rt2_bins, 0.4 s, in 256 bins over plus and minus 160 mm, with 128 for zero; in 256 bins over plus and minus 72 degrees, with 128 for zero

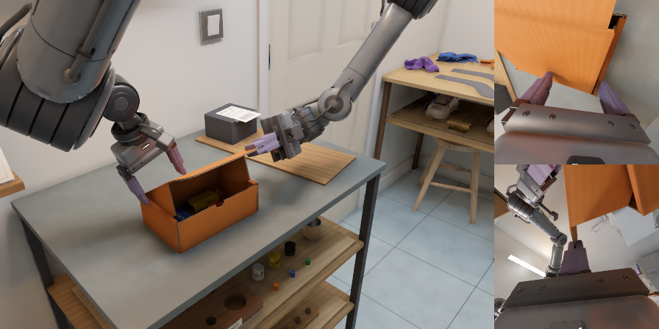R 326 -76 168, -6 99 10, -46 6 -89, 2. L 465 55 99, -4 -31 -95, 12 94 -31, 87. Base. Camera -131 468 522, 58 -66 -48, -76 -65 -2

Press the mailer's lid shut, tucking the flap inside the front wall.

0 125 128 110 121 75 130 255 128 128 128 128 128 128 15 128 128 128
